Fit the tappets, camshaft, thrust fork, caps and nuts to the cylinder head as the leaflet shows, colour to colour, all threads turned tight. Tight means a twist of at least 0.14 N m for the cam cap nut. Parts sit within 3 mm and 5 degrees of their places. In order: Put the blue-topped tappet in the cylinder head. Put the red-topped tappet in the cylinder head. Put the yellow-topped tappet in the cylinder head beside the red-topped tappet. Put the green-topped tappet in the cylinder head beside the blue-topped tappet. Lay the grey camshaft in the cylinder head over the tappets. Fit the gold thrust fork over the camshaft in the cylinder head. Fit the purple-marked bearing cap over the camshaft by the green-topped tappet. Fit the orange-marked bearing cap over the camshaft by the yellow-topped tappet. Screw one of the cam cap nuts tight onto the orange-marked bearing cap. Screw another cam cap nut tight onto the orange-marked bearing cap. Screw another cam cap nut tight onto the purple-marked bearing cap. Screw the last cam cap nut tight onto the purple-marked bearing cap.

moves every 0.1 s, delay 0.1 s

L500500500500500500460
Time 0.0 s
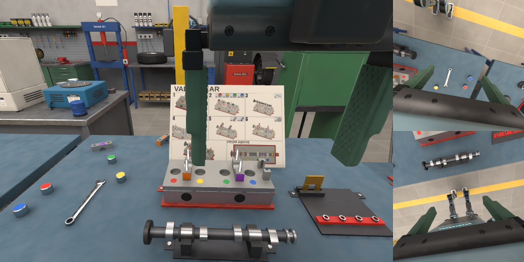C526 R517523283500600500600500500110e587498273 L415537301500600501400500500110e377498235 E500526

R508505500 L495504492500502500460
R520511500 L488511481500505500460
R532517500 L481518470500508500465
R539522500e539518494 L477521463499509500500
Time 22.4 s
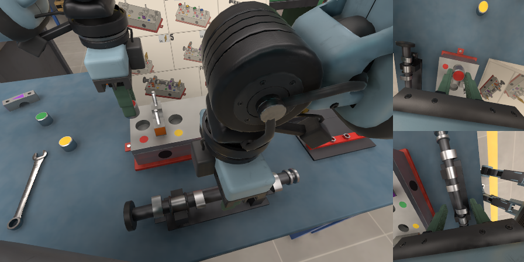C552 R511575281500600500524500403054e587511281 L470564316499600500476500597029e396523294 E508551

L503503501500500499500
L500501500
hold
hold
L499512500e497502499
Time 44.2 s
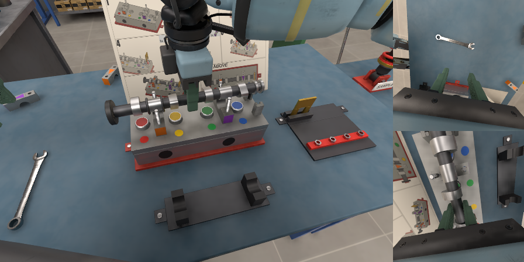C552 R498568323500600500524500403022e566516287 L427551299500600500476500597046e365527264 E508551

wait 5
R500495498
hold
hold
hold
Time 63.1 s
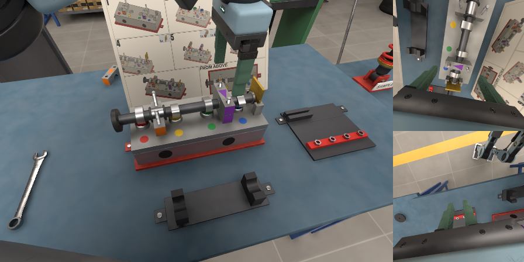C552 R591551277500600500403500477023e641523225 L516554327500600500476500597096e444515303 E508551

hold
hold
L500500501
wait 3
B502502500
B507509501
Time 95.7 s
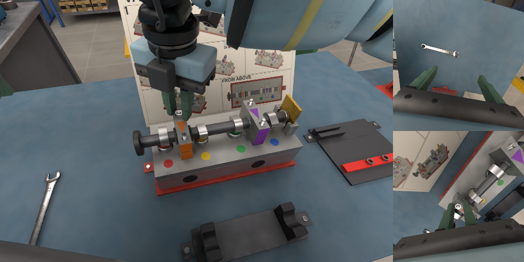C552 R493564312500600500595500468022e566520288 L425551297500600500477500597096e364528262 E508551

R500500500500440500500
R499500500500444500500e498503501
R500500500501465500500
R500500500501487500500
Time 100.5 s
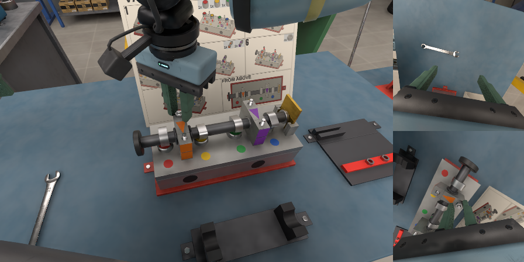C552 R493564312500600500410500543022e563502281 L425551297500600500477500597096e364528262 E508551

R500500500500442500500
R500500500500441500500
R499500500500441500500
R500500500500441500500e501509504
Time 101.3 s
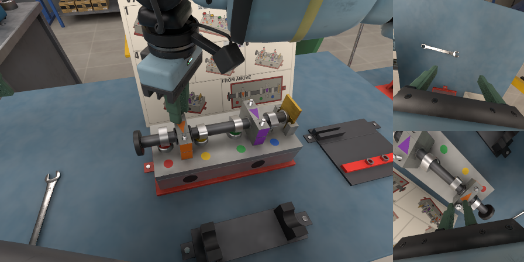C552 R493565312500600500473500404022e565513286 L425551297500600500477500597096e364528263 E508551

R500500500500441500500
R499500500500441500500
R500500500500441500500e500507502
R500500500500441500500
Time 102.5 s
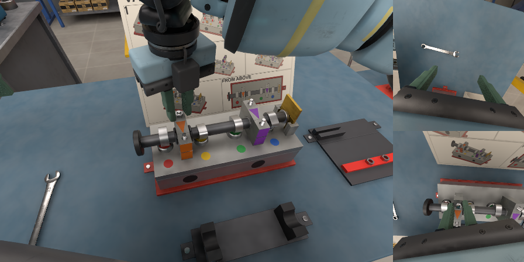C552 R493564312500600500586500551022e566524289 L425551297500600500477500597096e364528262 E508551

R500500500500500500500
R500500500500501500479
hold
hold
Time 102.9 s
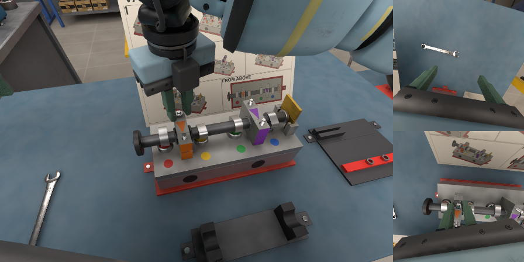C552 R493564312500600500586500552014e565523289 L425551297500600500477500597096e364528263 E508551

hold
R500500500500504500500
R500500500500523500500
R500500500500544500500
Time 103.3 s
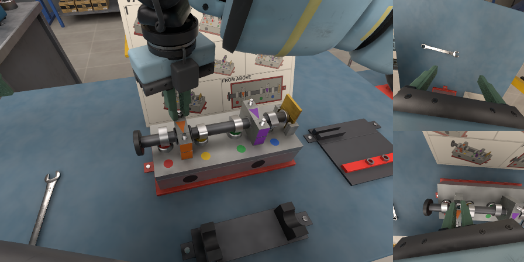C552 R493564312500600500587500550013e565523289 L425551297500600500477500597096e364528263 E508551

R500500500500555500500
R500500500500557500500
R500501500500557500500e502489497
R501501500500557500500
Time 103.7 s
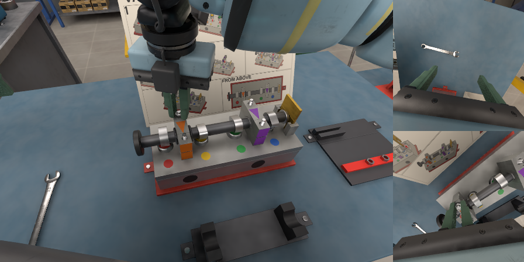C552 R493564312500600500595500468013e565521289 L425551297500600500477500597096e364528263 E508551

R501501500500557500500
R501501500500557500500
R501501500500557500500
R501501500500556500500
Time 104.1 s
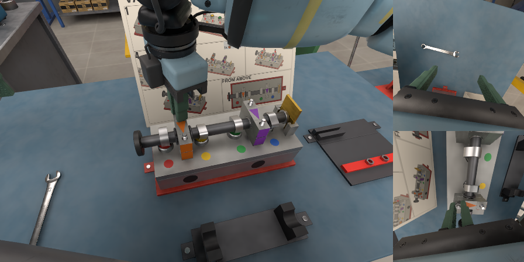C552 R493565312500600500539500408013e566518288 L425551297500600500477500597096e364528263 E508551

R501501499500556500500
R501501499500557500500e500488496
R501501499500557500500
R501501499500557500500
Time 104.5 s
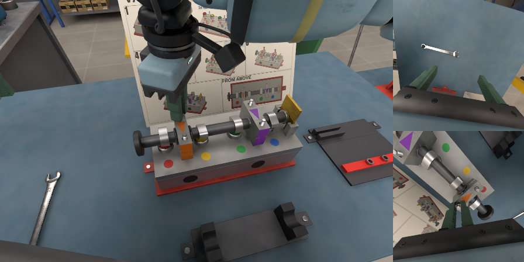C552 R493565312500600500467500406013e566514286 L425551297500600500477500597096e364528262 E508551

R501501499499557500500
R501501499499557500500
R501501499499557499500e497486494
R501501499499557499500
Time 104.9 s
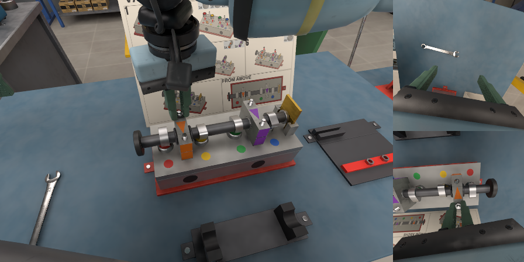C552 R493565312499600500407500462013e565509285 L425551297500600500477500597096e364528262 E508551

R501501499500556499500
R501502499500553499500
R501502500500535500500
R502501500
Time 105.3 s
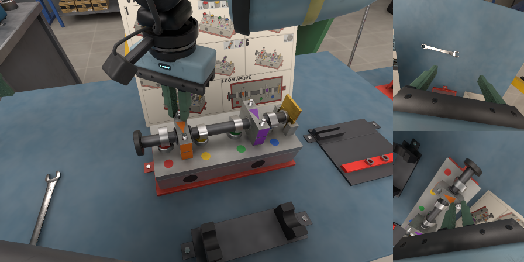C552 R493565312500600500409500541014e564504282 L425551297500600500477500597096e364528263 E508551

hold
hold
R502501500500501499510
hold
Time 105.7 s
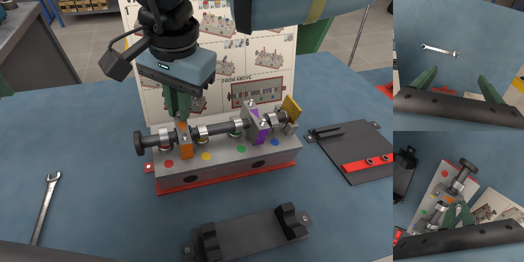C552 R493565312499600500414499551014e564503282 L425551297500600500477500597096e364528263 E508551

hold
hold
R500498500500499500500
R504486500500497500500
R512475499500494500500
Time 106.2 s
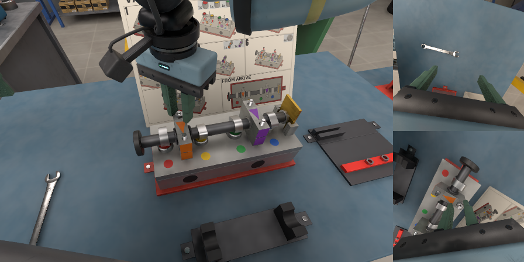C552 R494565312500600500414500552024e564503282 L425551297500600500477500597096e364528262 E508551

R530479497500485500500
R546492495500476500500
R555498495499473500500
R556500495499472500500e551506488
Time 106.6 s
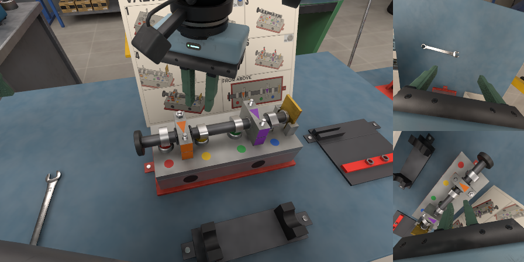C552 R505557311500600501405500532024e576501279 L425551297500600500477500597096e364528263 E508551

R555499495500472500500
R554498494500472500500
R554499494500472499500
R555500495500472499500
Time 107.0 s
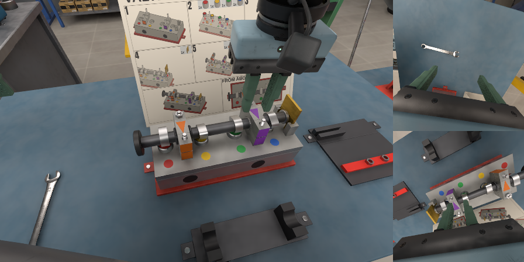C552 R526557309499600500400499496024e598504273 L425551297500600500477500597096e364528262 E508551

R555499495500472500500
R555499495500472500500e538513473
R554499495499472499500e534512472
R554499495500472499500e531514472
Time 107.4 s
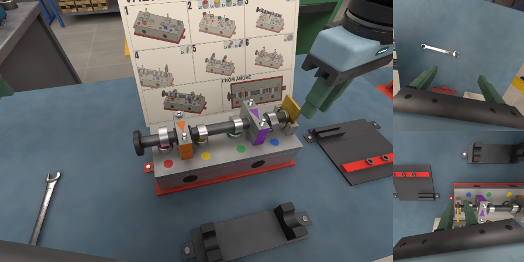C552 R553556306499600501413500451024e616511263 L425551297500600500477500597096e364528262 E508551

R555499495500472499500e529516471
R555499495500471499500e526514470
R554501495500471500500
R552505496500473500500
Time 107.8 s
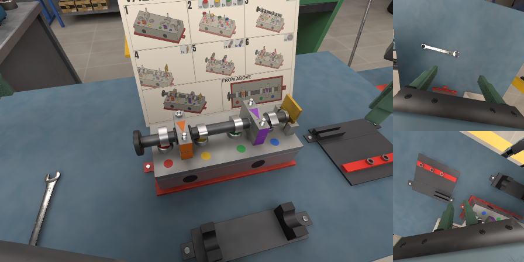C552 R577556304500600500440500420024e629517250 L425551297500600500477500597096e364528262 E508551

R543521497500478499500
R529537497500484499500
R514549498
R504552500500498500500e505516494
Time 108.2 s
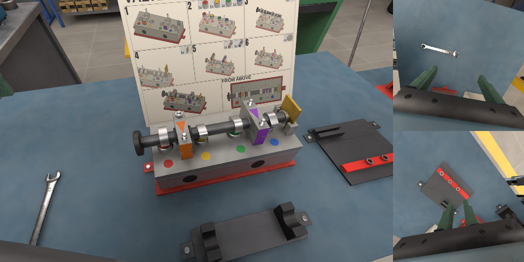C552 R595565302500600500469500405024e637526240 L425551297500600500477500597096e364528263 E508551

R500545500
R500534500
R500519500500500500500
R500507500
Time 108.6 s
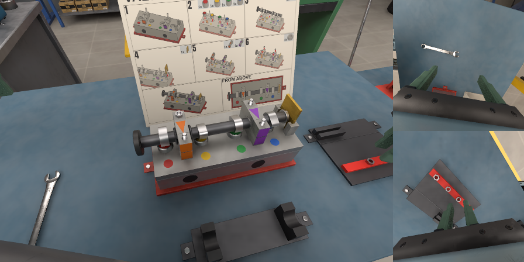C552 R596582302500600500471500404024e639532238 L425551297500600500477500597096e364528262 E508551

hold
hold
hold
R500508499
R500515499
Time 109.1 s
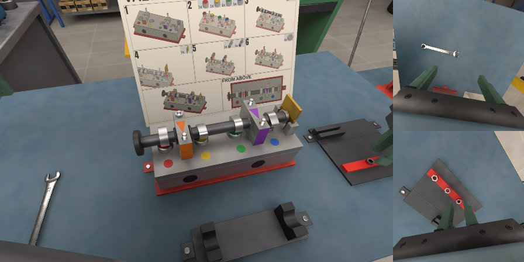C552 R596586302500600500471500404024e639533238 L425551297500600500477500597096e364528263 E508551

R500515499
R500511500
R500507500
hold
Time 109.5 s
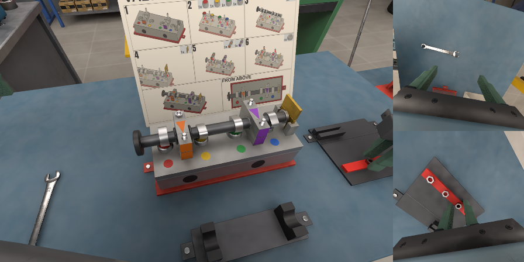C552 R597592302500600500471500404024e639535238 L425551297500600500477500597096e364528263 E508551

hold
R500500500500500500476
hold
hold
hold
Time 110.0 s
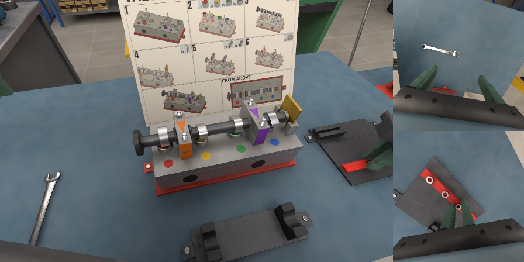C552 R597592302500600500471500404013e639535238 L425551297500600500477500597096e364528263 E508551

hold
hold
R500483500
R499466500
R493454500500494500500e496481504
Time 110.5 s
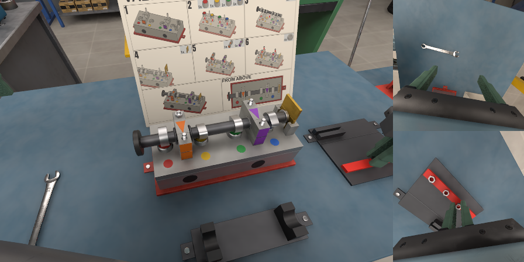C552 R596587302500600500471500404013e639534238 L425551297500600500477500597096e364528262 E508551

R484452500500486500500
R470461499500474499500
R457473499499463499500
R449483499499456500500
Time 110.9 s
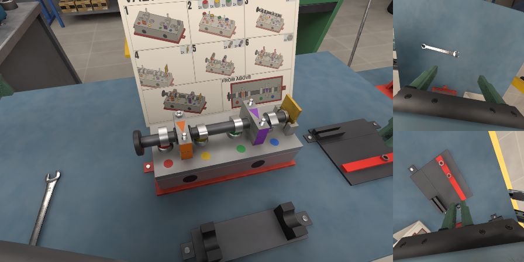C552 R589571301500600501492501400013e636527242 L425551297500600500477500597096e364528263 E508551

R446489499500454501500e479488531
R445491498500453501500e476488532
R445491498500453500500e472490534
R445491498500453500500e468492535
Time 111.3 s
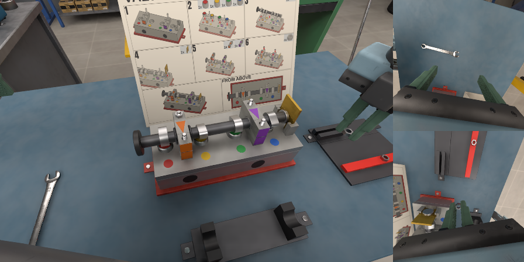C552 R564564301500600500564500423013e627522255 L425551297500600500477500597096e364528263 E508551

R445492498500453500500e465493534
R445491498500452500500e463493532
R446492498500452500500e460494530
R446491499500453501500e457496528
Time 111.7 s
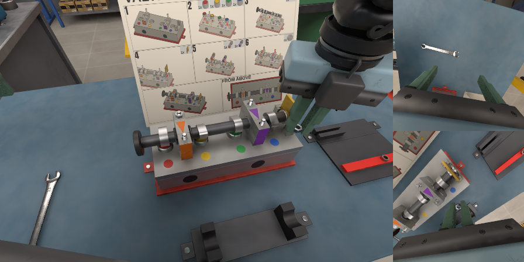C552 R540560300501600500599499483013e612518270 L425551297500600500477500597096e364528263 E508551

R445491499500453501500e455498526
R445491498500453500500e451498524
R445491498500452500500e450498520
R446493498500452500500e448501517
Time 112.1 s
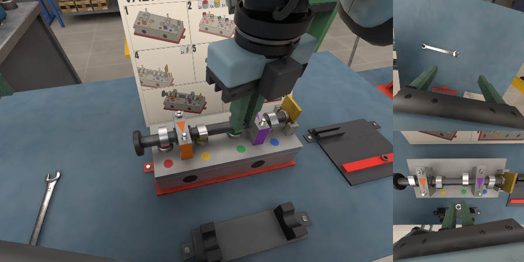C552 R516556299500600500586500551013e592517281 L425551297500600500477500597096e364528263 E508551

R449496499500455500500e450502513
R463508499501468500500
R479519499501482501500
R492517500500492501500
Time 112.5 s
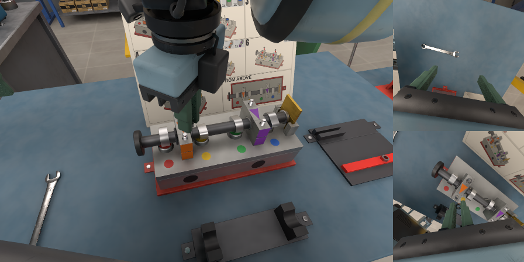C552 R499556299501600500548500588013e572518287 L425551297500600500477500597096e364528263 E508551

R499507500
hold
hold
hold
hold
